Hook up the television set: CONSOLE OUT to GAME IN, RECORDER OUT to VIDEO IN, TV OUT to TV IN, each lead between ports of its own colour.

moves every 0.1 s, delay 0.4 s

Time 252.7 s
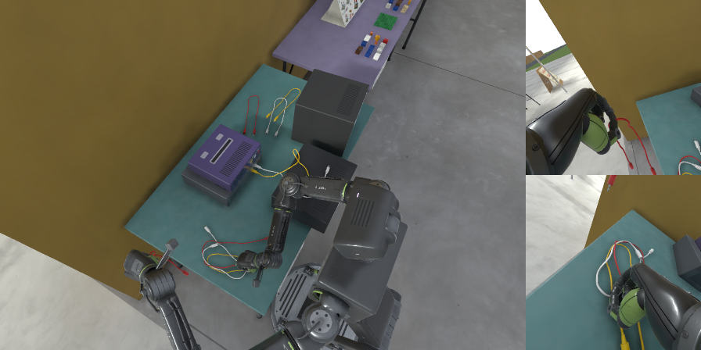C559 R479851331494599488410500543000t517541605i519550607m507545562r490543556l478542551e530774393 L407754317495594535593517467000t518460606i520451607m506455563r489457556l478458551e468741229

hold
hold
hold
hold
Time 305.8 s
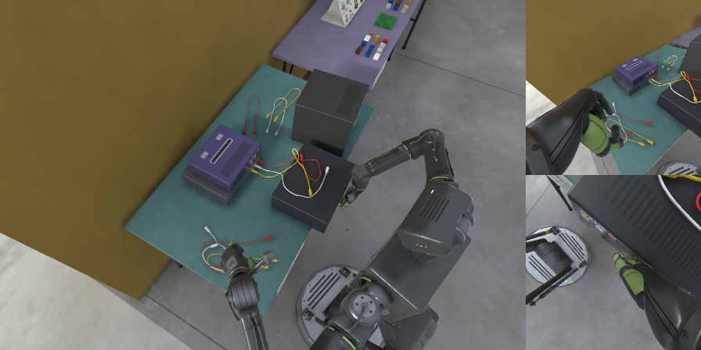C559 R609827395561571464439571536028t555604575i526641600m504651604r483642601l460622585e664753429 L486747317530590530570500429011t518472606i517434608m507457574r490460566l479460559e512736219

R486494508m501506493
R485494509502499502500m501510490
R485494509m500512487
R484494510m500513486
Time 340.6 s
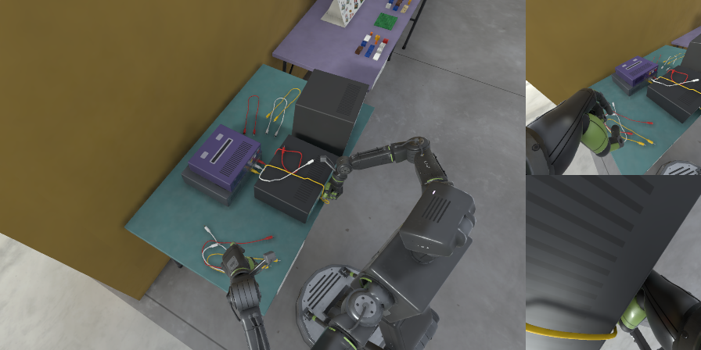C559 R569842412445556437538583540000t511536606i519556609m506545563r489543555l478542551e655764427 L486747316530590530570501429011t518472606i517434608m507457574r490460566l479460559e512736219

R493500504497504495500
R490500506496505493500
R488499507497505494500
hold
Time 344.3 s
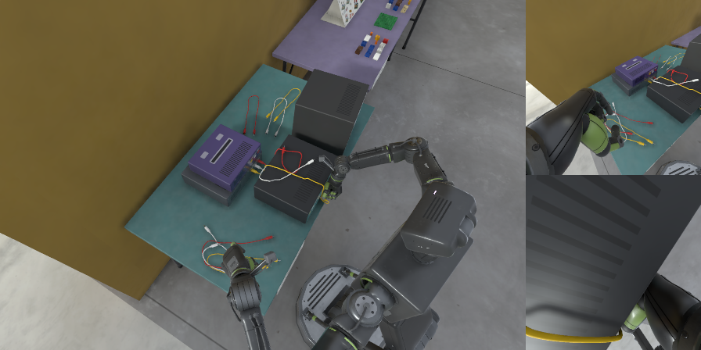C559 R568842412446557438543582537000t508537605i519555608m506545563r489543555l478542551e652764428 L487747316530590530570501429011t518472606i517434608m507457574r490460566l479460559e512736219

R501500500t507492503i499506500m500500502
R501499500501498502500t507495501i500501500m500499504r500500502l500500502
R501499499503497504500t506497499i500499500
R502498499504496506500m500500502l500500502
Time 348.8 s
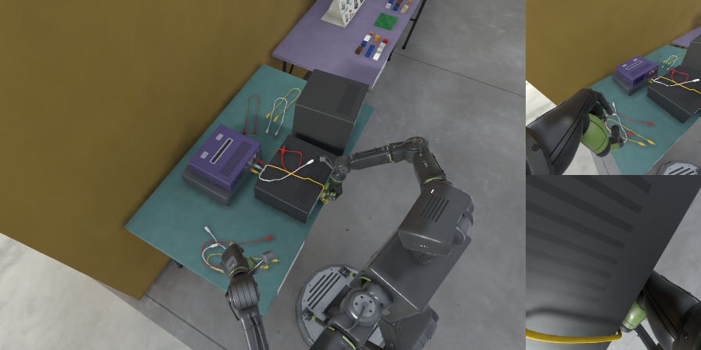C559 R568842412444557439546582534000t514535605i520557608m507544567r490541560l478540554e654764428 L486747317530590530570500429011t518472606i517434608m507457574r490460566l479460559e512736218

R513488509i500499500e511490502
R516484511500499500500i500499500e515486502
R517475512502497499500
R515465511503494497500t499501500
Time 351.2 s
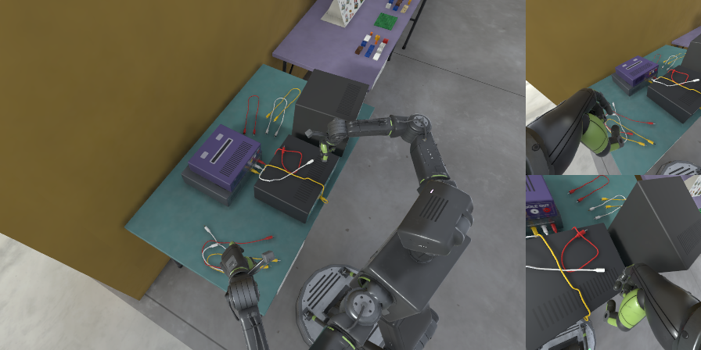C559 R563789437499594465494535594011t517529606i517566608m507544574r490540566l478539560e642736432 L486747317530590530570500429011t518472606i517434608m507457574r490460566l479460559e512736218

R491518509508485507500e507507500
R492526508507485507500
R494534507507485507500
R496537505506488507500
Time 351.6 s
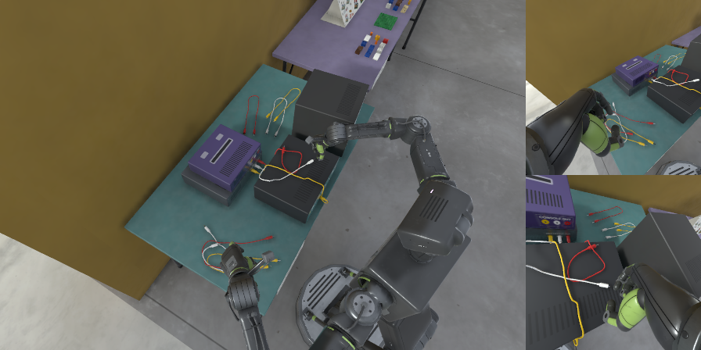C559 R557793443498598478470520593011t517529606i517566608m507544574r490540566l478539560e643739432 L486747317530590530570500429011t518472606i517434608m507457574r490460566l479460559e512736218

R498534503504491506500
R500527501502495504500
R501515500501498502500
hold
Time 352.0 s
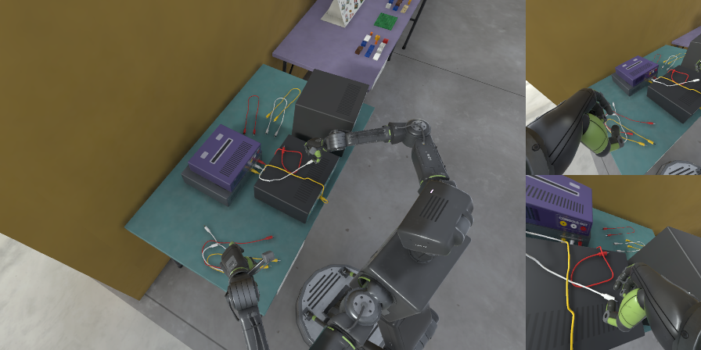C559 R554807446493599488449507586011t517529606i517566608m507544574r490540566l478539560e646745432 L486747317530590530570500429011t518472606i517434608m507457574r490460566l479460559e512736218

hold
hold
R502500500
hold
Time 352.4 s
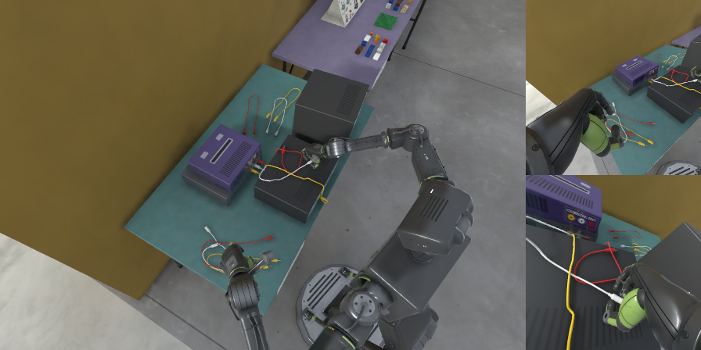C559 R553814447490599489444503583011t517529606i517566608m507544574r490540566l478539560e647749431 L486747317530590530570500429011t518472606i517434608m507457574r490460566l479460559e512736218

R501499500
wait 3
R496500499
R491502498
R487504497e484499500
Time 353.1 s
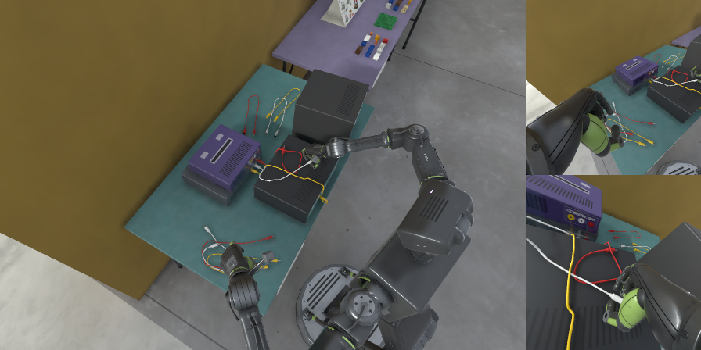C559 R553815447490599489444503583011t517529606i517566608m507544574r490540566l478539560e647750431 L486747317530590530570500429011t518472606i517434608m507457574r490460566l479460559e512736218

R486506498e483502499
R491507498500500500500e488503499
R498510499e494505499
R501509500
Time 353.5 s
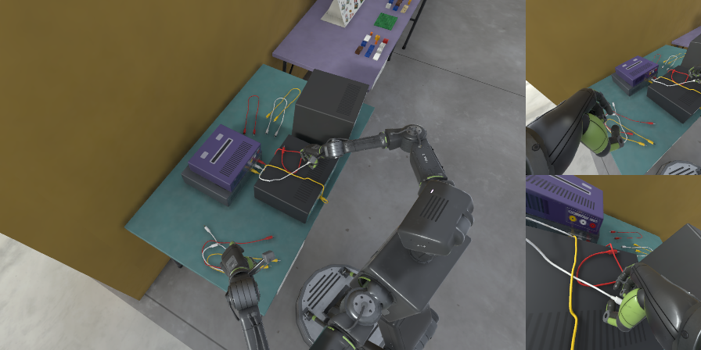C559 R550815446490599489444503583011t517529606i517566608m507544574r490540566l478539560e645750431 L486747317530590530570500429011t518472606i517434608m507457574r490460566l479460559e512736218

R501507500
R501505500
R501504500
hold
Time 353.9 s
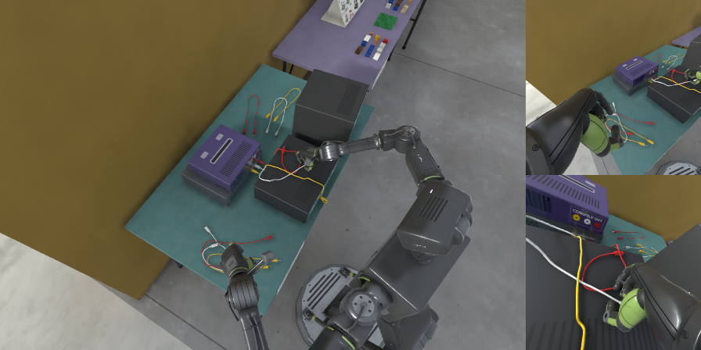C559 R547820446491599489444504583011t517529606i517566608m507544574r490540566l478539560e640751431 L486747317530590530570500429011t518472606i517434608m507457574r490460566l479460559e512736218

hold
hold
hold
Ri500501502
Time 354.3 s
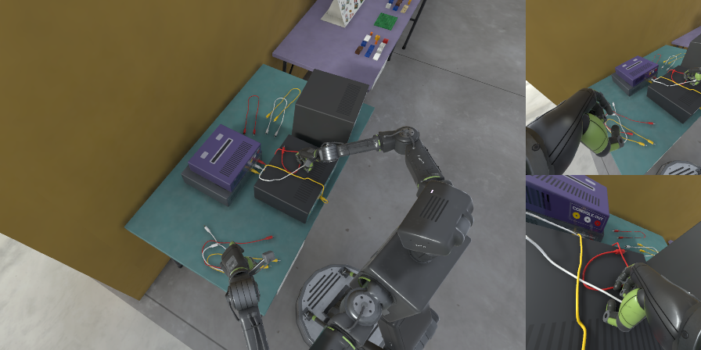C559 R547821446490599490445503583011t517529606i518565607m507544574r490540566l478539560e640753431 L486747317530590530570500429011t518472606i517434608m507457574r490460566l479460559e512736219

Rt500504500i500497502
Ri500496501
Rt500504500i500496501
Rt500503500i500499500
Ri500501500
Rt500502500i500501500
Rt500499499i500497500
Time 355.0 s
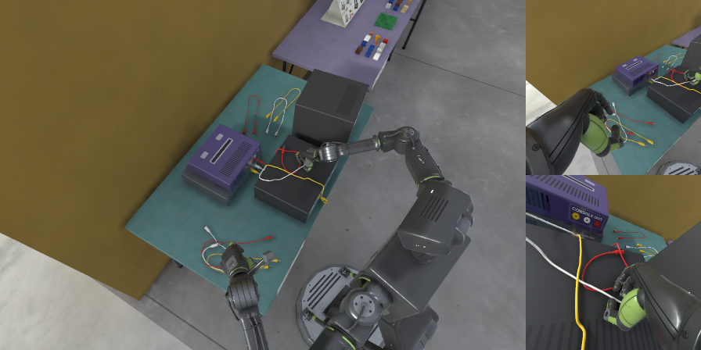C559 R546821447490599490445503583006t518532607i518563608m507544574r490540566l478539560e640752431 L486747317530590530570500429011t518472606i517434608m507457574r490460566l479460559e512736219

Rt501504496i502492497m500499498r500501498l501500498
Rt500503500i500500501m500499500r500501500l501500500
Rr500500501
hold
hold
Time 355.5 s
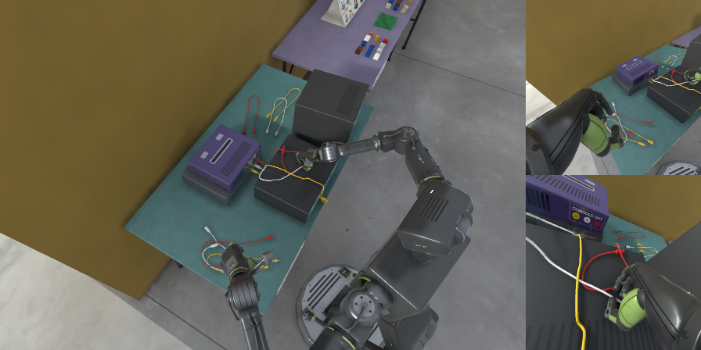C559 R546821447490599490445503583003t518535605i518562607m507544574r490540566l478540559e640753431 L486747317530590530570500429011t518472606i517434608m507457574r490460566l479460559e512736219

Rt500501500
Rt500502500
hold
hold
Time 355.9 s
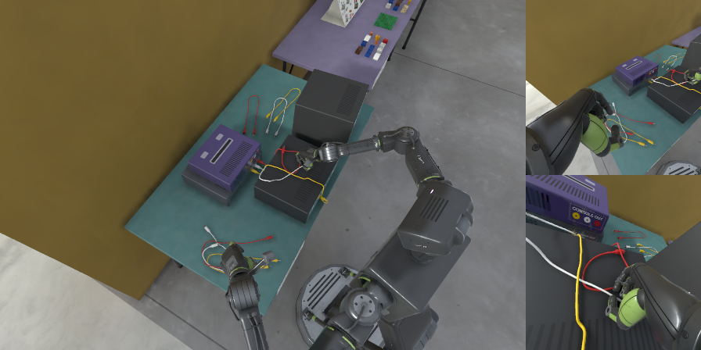C559 R547821446490599490445503583001t518537606i518563607m507543574r490540566l479539560e640753431 L486747317530590530570500429011t518472606i517434608m507457574r490460566l479460559e512736219

hold
hold
Rt500498499i500498500
Rt501505496i502491497m500500498r500500498l500500498
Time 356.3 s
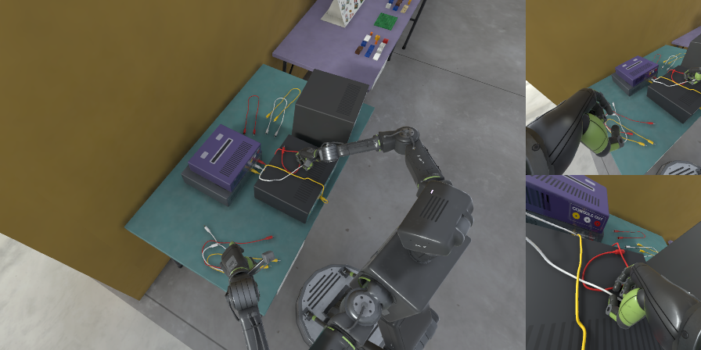C559 R546821446490599490445503583000t518539606i518563607m507543574r490540566l479539560e640753431 L486747317530590530570500429011t518472606i517434608m507457574r490460566l479460559e512736219

Rt500502500i500496501m499500500r500500499l500499500
Rt500500501i500501501
Rt499500502i499503501r500500501l500500501
Rt500501501
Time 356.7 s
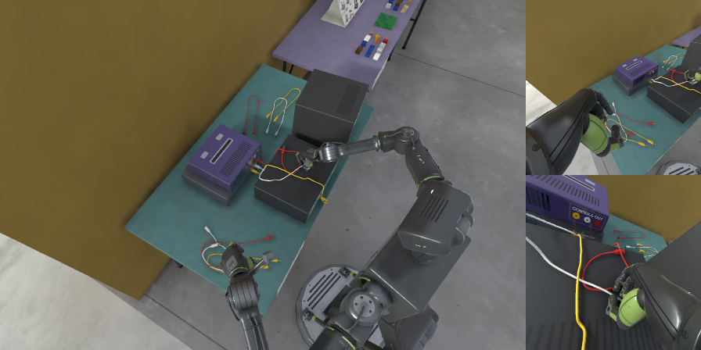C559 R546821447490599490445503583000t518540605i518562607m507543574r490540566l479540559e640753431 L486747317530590530570500429011t518472606i517434608m507457574r490460566l479460559e512736219

Rt500503501
Rt500503500
Rt500503500
Rt500504500
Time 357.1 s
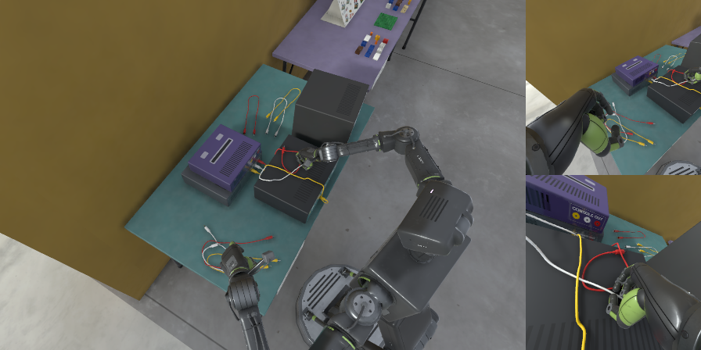C559 R547821446490599490445503583000t517541606i518562607m506543574r490540566l479539560e640753431 L486747317530590530570500429011t518472606i517434608m507457574r490460566l479460559e512736219

Rt500503497i500497499r500500499
Rt502509493i502490496m501500497r500500497l500500498
Rt500501500i500496501m500501500r500500501l501500500
Rt500503498i500497499r500500501
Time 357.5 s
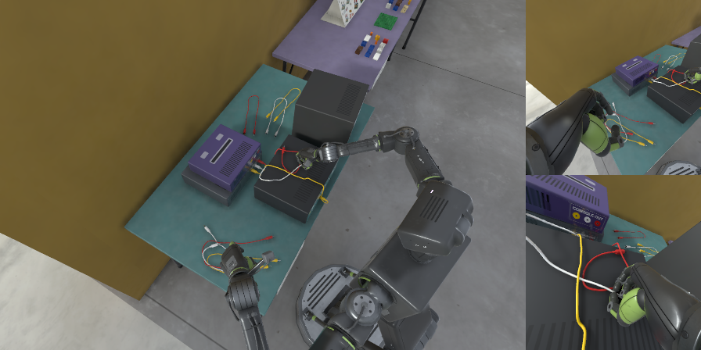C559 R546821446490599490445503583000t518544607i518562607m506543574r490540566l479539560e640753431 L486747317530590530570500429011t518472606i517434608m507457574r490460566l479460559e512736219

Rt502510494i502491496m500500498r500501498l500500498
Rt503517488i503484491r500500497l500500497
Rm500500497r500500497
Rm500500497r500500497l501501498
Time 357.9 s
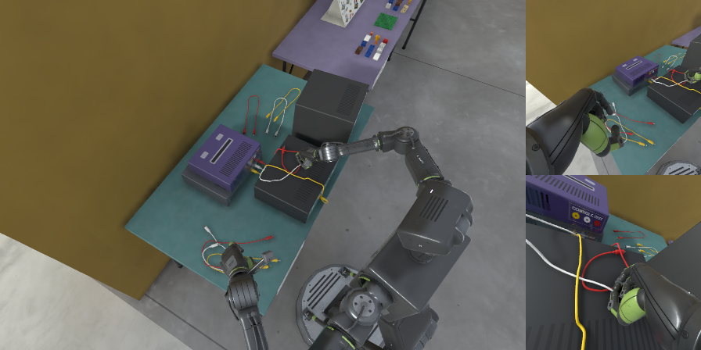C559 R546821447490599490445503583000t518546606i518561607m506543573r490540565l479539559e640753431 L486747317530590530570500429011t518472606i517434608m507457574r490460566l479460559e512736219

Rm500500497l501501498
Rm500500497r500500497l500501498
Rm500500497r500500497l500500498
R500502496m500500497l500500498
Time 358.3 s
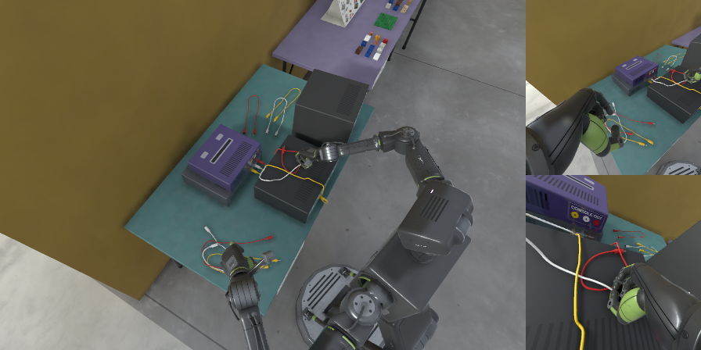C559 R547821447490599490445503583000t519548605i521561607m506544570r490540562l479539556e640753431 L486747317530590530570500429011t518472606i517434608m507457574r490460566l479460559e512736219

Rm500500497r500501497l500501498
Rm500501498l500501498
Rm500501498
R501499496499496500500m500501499r499501499l500501499
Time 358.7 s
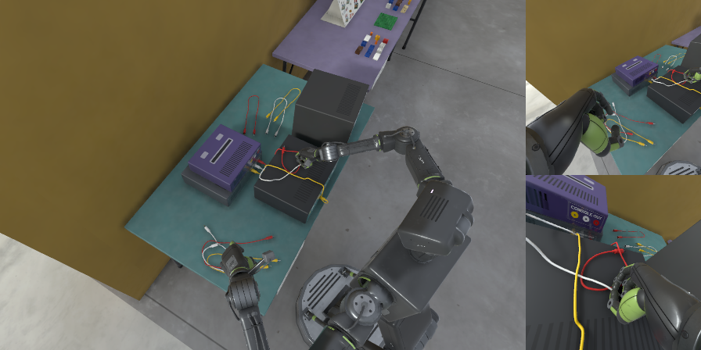C559 R547821447490599490445503583000t520548605i521561607m506544566r490540559l479540553e640753431 L486747317530590530570500429011t518472606i517434608m507457574r490460566l479460559e512736219

R502495496499493500500
R503494497500491499500r499502499
R505493499500489500500i501484491
R507494499500486500500
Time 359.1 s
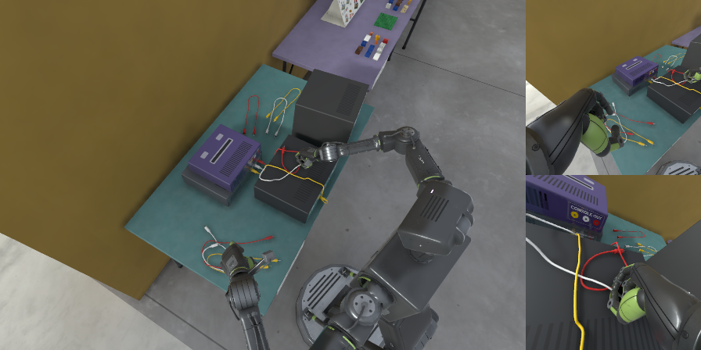C559 R547821446490599489443503582000t520548605i521561607m506545563r490541556l478541551e640752431 L486747317530590530570500429011t518472606i517434608m507457574r490460566l479460559e512736219

R508495499500483500500t502516488
R508495498499481501500
R508496498499481501500
R508496498500481500500i503483490
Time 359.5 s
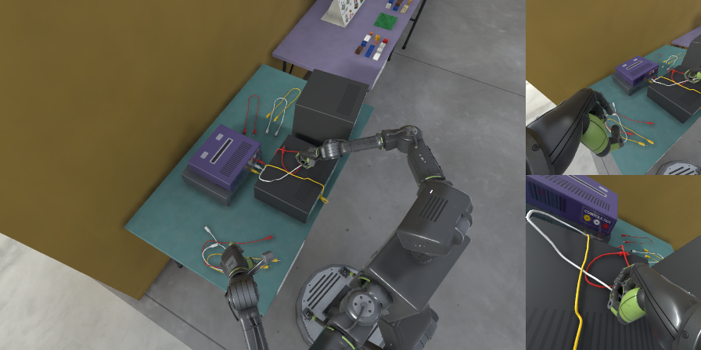C559 R548819445492599488432504574000t518548606i518560607m506545563r489543556l478542551e642751431 L486747317530590530570500429011t518472606i517434608m507457574r490460566l479460559e512736218

R508497498500481500500
R508497499500481500500i503483490
R507498499500481500500
R507498499500481500500
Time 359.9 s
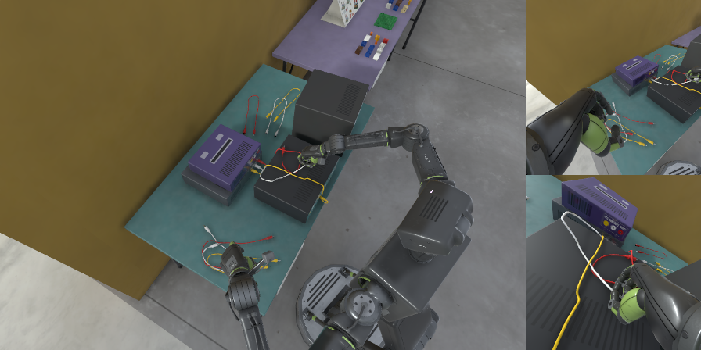C559 R552817444496599486413504549000t518548606i518560607m506545563r489543556l478542551e648749431 L486747317530590530570500429011t518472606i517434608m507457574r490460566l479460559e512736218

R507499500500481500500
R507500500499481501500e498505499
R506500500499481501500e496505499
R506500500500481500500e493506499
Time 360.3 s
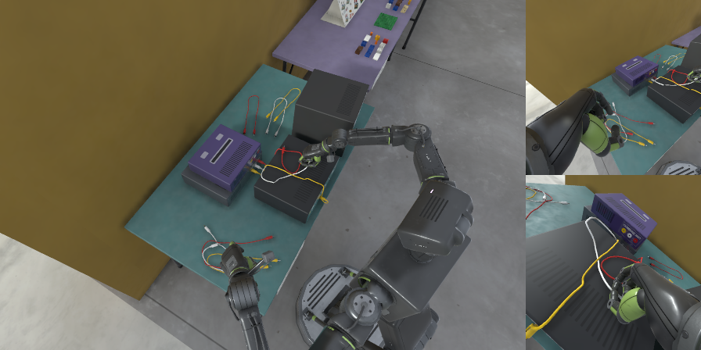C559 R555817444501599485403504522000t519548606i520560607m506545563r489543556l478542551e649749431 L486747317530590530570500429011t518472606i517434608m507457574r490460566l479460559e512736219

R507501500500481500500e492507499
R506500501500481500500
R506501501500481500500
R506501502500481500500
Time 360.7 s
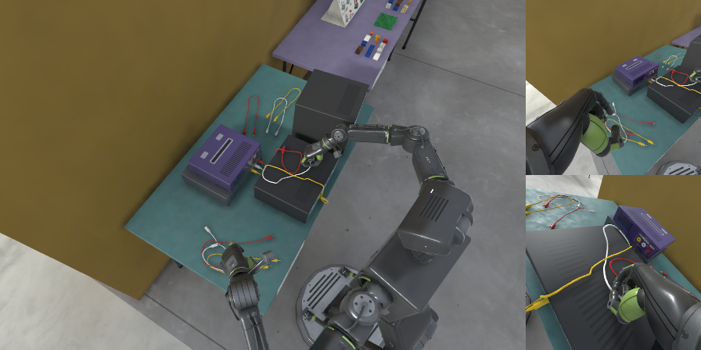C559 R557817444504599485400503493000t519548606i520560607m506545563r489543556l478542551e648752431 L486747317530590530570500429011t518472606i517434608m507457574r490460566l479460559e512736218

R506501502500481500500
R506501502500481500500
R506502501500481500500
R506502502500481500500
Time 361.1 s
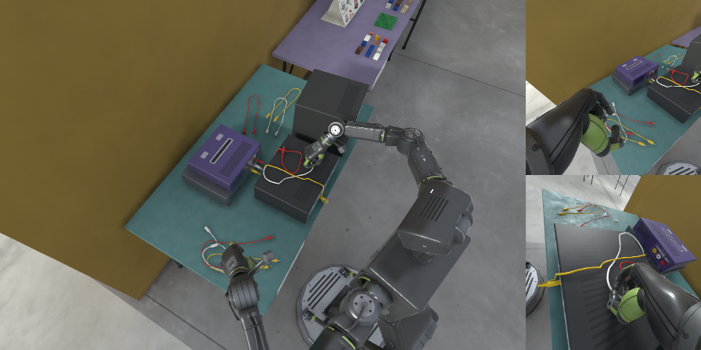C559 R559818445508599487406503465000t519548606i520560607m506545563r489543556l478542551e643755431 L486747317530590530570500429011t518472606i517434608m507457574r490460566l479460559e512736218

R506501502500481500500
R506501502500481500500
R505501502500481500500
R505502502500483500500
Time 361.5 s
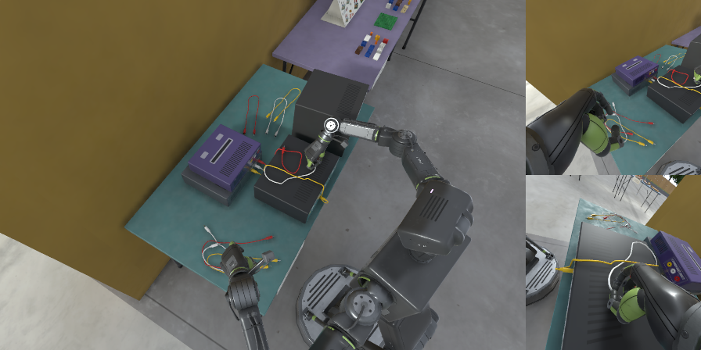C559 R562819446511599490420503440000t520548606i520560607m506545563r489543556l478542551e636757430 L486747317530590530570500429011t518472606i517434608m507457574r490460566l479460559e512736218

R505502502500484500500
R505501502500486499500
R504500501500490499500
R503500500500495500500
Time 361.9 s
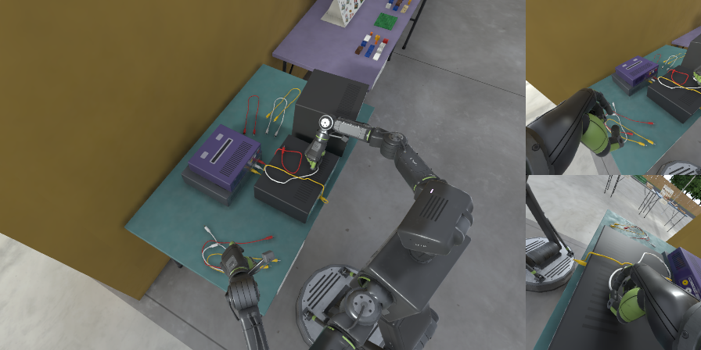C559 R564820447513599493440502420000t520548606i520560607m506545563r489543556l478542551e627757428 L486747317530590530570500429011t518472606i517434608m507457574r490460566l479460559e512736218

hold
hold
hold
hold
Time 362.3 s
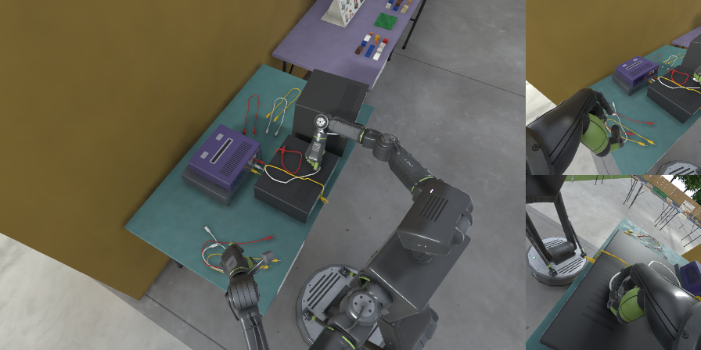C559 R565821447514599495453503412000t520548606i520560607m506545563r489543556l478542551e621757426 L486747317530590530570500429011t518472606i517434608m507457574r490460566l479460559e512736218

hold
hold
R502499500
hold
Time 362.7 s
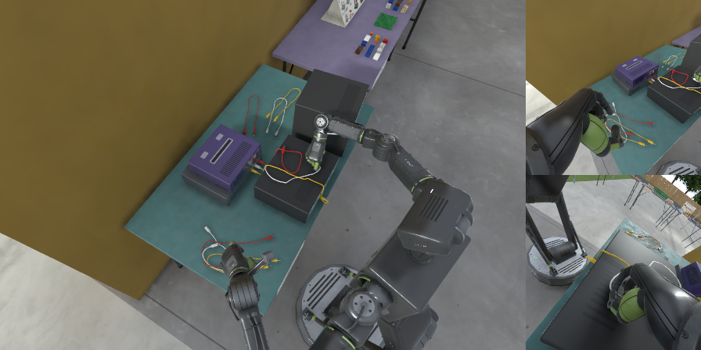C559 R565821447514599495453503412000t520548606i520560607m506545563r489543556l478542551e621758426 L486747317530590530570500429011t518472606i517434608m507457574r490460566l479460559e512736218

hold
hold
Rt501514489i501485491m500500501r500500501
Rt499501496i500493496m500499505l501498503
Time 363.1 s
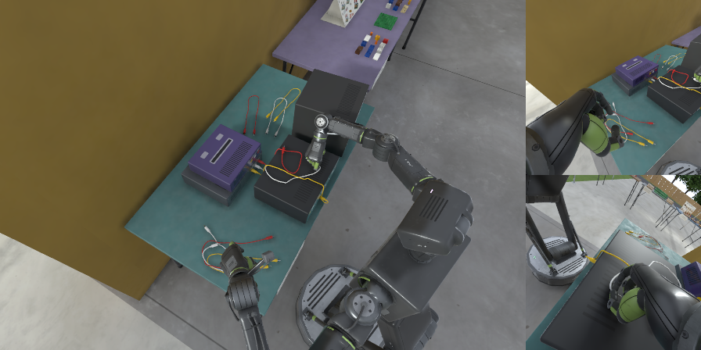C559 R565821448514599495453503412000t520548606i520560607m506545563r489543556l478542551e621758426 L486747317530590530570500429011t518472606i517434608m507457574r490460566l479460559e512736218

Rt498486499i498502499m500499509r500498505l501498506
Rt497481501i497505500m500501507r500497509l501498507
Rt498481503i498507501m500500506
Rt499491501i499504501l500499503
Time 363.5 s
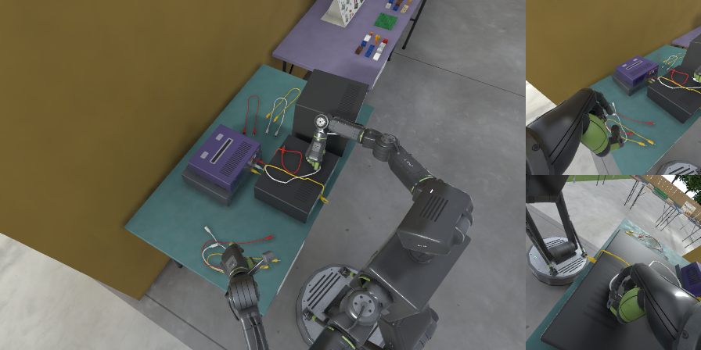C559 R565821448514599495453503412000t520547606i521560607m506544565r490543557l478542552e621758426 L486747317530590530570500429011t518472606i517434608m507457574r490460566l479460559e512736218

Rt500498500r500500502
hold
hold
hold
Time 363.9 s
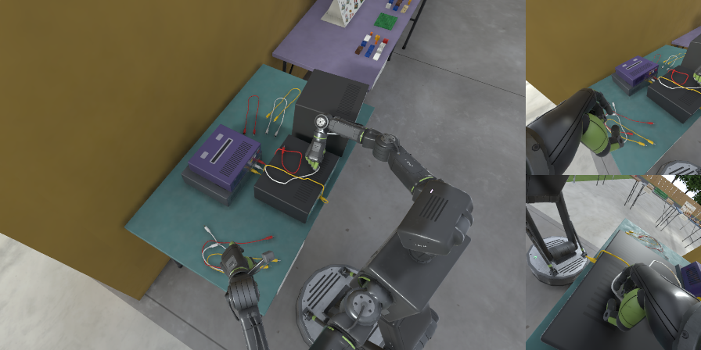C559 R565821448514599495453503412012t517527607i518565607m506544573r490540565l479539559e621758426 L486747317530590530570500429011t518472606i517434608m507457574r490460566l479460559e512736218

R501498500
R501497500
R501494499
R502491499e501494503
R502486500e501490504
R501481500
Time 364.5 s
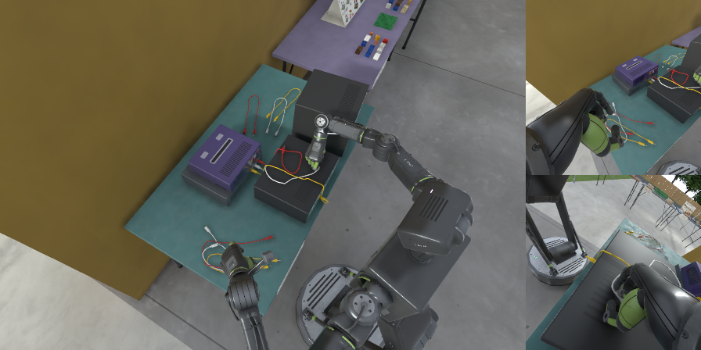C559 R565821448514599495453503412011t517528607i518565608m506544574r490540566l478539559e621757426 L486747317530590530570500429011t518472606i517434608m507457574r490460566l479460559e512736218

R501477499
R501475500
R502479500
hold
